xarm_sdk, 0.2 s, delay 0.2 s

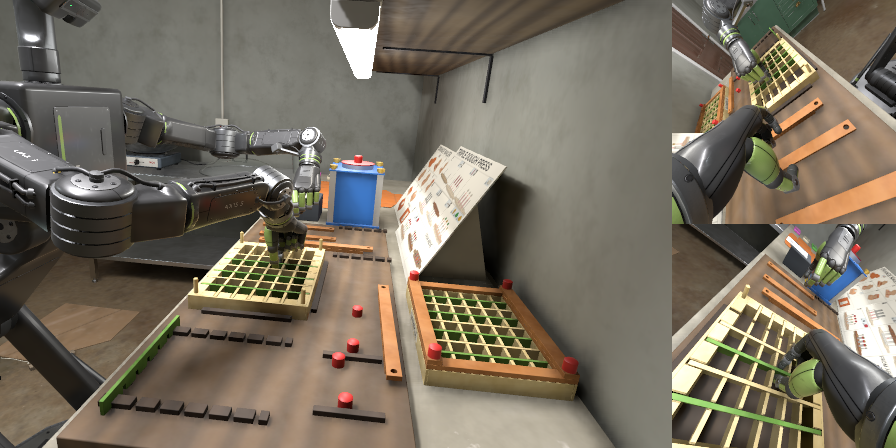R 490 33 887, -2 5 -100, 13 99 4, 2, tips 15 35 124, 17 58 125, 6 45 63, -10 43 56, -22 42 51. L 490 299 924, 0 -1 -100, -1 100 -1, 35, tips 16 -11 116, 16 -78 110, 6 -43 74, -10 -40 66, -21 -39 60. Base. Camera 658 -793 1232, -6 96 -28, 99 8 7
right.set_servo_cartesian([489.8, 33.3, 886.6, 177.6, -1.4, 172.5])
right.set_gripper_position(15)
right.move_thumb(15.4, 34.7, 124.1)
right.move_index(16.8, 58.2, 125.5)
right.move_middle(6.2, 44.6, 63.2)
right.move_ring(-10.0, 42.8, 56.2)
right.move_little(-22.1, 42.0, 50.8)
left.set_servo_cartesian([490.2, 299.4, 924.2, -179.7, 0.3, -179.5])
left.set_gripper_position(307)
left.move_thumb(15.8, -10.9, 115.8)
left.move_index(16.2, -77.6, 109.8)
left.move_middle(6.2, -43.5, 74.4)
left.move_ring(-9.8, -40.2, 66.0)
left.move_little(-21.2, -39.3, 59.7)
base.move(0.0, 0.0, 0.0)

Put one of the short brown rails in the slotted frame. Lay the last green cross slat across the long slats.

right.set_servo_cartesian([480.2, 3.4, 913.1, 178.4, -1.4, 165.4])
right.set_gripper_position(41)
right.move_thumb(15.4, 32.7, 124.1)
right.move_index(15.8, 61.2, 125.5)
right.move_middle(6.3, 43.7, 70.8)
right.move_ring(-9.9, 40.9, 63.7)
right.move_little(-22.0, 40.7, 55.9)
left.set_servo_cartesian([490.3, 298.2, 905.3, -179.7, 0.3, -179.4])
left.set_gripper_position(185)
left.move_thumb(16.5, -22.3, 106.7)
left.move_index(16.4, -70.5, 107.1)
left.move_middle(6.2, -43.6, 75.0)
left.move_ring(-9.9, -40.3, 65.8)
left.move_little(-21.0, -39.3, 59.8)
